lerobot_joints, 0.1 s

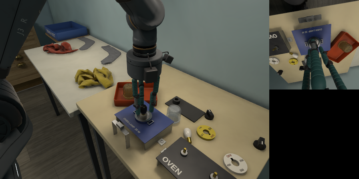R joints -48 46 29 107 -12 50 135, 524 133 100, 1 1 -100, -55 83 0, 38. Torso joints 777. Camera 235 -182 474, 51 64 -58, 77 -63 -2
{"j1.pos": -47.8, "j2.pos": 45.6, "j3.pos": 28.9, "j4.pos": 107.4, "j5.pos": -12.4, "j6.pos": 50.3, "j7.pos": 134.7, "grip.pos": 30, "t1.pos": 777.5}

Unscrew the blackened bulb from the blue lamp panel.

{"j1.pos": -49.4, "j2.pos": 47.1, "j3.pos": 30.4, "j4.pos": 107.0, "j5.pos": -12.9, "j6.pos": 48.8, "j7.pos": 144.1, "grip.pos": 17, "t1.pos": 777.6}
